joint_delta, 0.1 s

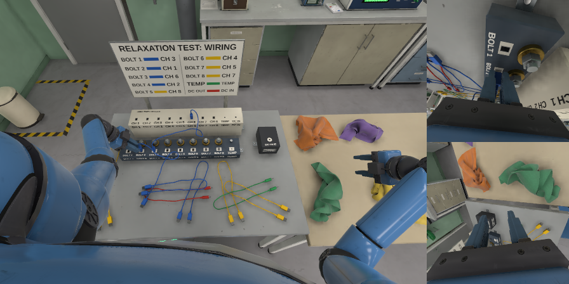R joints 31 14 112 26 -106 -132, 526 -377 1123, 46 22 -86, -80 -32 -51, 40. L joints 47 35 41 27 -92 -122, 479 495 919, 15 -49 -86, 95 30 0, 15. Torso joints 838. Base. Head 16 58. Camera 96 17 1750, 52 14 -84, 27 -96 0

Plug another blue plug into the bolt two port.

R496502499498500502500 L497512458495528491485 B500500500
